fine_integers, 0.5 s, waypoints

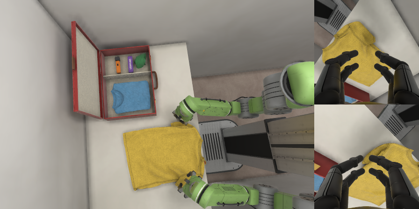R 367 -212 117, 5 6 -100, -63 77 2, 12, tips 19 -15 146, 18 13 145, -18 13 145, -18 -12 145. L 394 125 209, 9 0 -100, 74 67 7, 39, tips 18 27 147, 18 -28 147, -18 -28 147, -18 28 147. Base. Camera 515 -77 1257, -2 -19 -98, -99 12 -1
36743,-21232,11658,-10347,28961,636,1187,1850,-1457,14568,1842,1330,14496,-1842,1256,14512,-1842,-1240,14518,39359,12550,20883,12474,27936,633,3931,1835,2741,14691,1842,-2790,14700,-1842,-2803,14687,-1842,2807,14674,0,0,0

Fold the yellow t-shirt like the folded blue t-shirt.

37695,-20612,8927,-5016,30622,1883,0,1850,-716,14354,1842,470,14334,-1842,388,14334,-1842,-365,14341,39766,11775,21261,8234,29707,-91,3817,1836,2719,14692,1842,-2770,14701,-1842,-2743,14688,-1842,2747,14674,-5,-23,0
